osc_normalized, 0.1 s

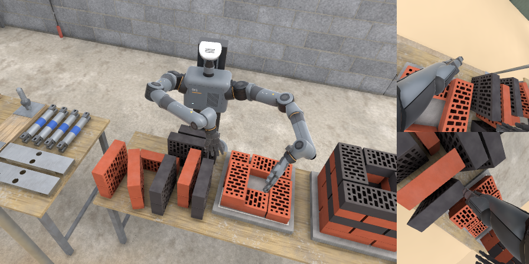R 597 111 354, 78 28 -56, -62 16 -77, 28, tips 58 103 74, 33 142 97, 6 153 101, -22 144 97. L 631 352 364, -19 -87 -45, -78 -14 61, 28, tips 58 -103 74, 33 -143 97, 6 -153 102, -22 -144 97. Base. Camera 1489 135 1455, -69 -8 -72, -17 99 5

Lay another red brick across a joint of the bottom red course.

[0.000, 0.000, 0.000, 0.000, 0.000, 0.000, 0.41, 0.000, 0.000, 0.000, 0.000, 0.000, 0.000, 0.000, 0.000, 0.000, 0.000, 0.000, 0.000, 0.000, 0.000, 0.000, 0.000, 0.000, 0.000, 0.41, 0.000, 0.000, 0.000, 0.000, 0.000, 0.000, 0.000, 0.000, 0.000, 0.000, 0.000, 0.000, 0.000, 0.000, -0.095]
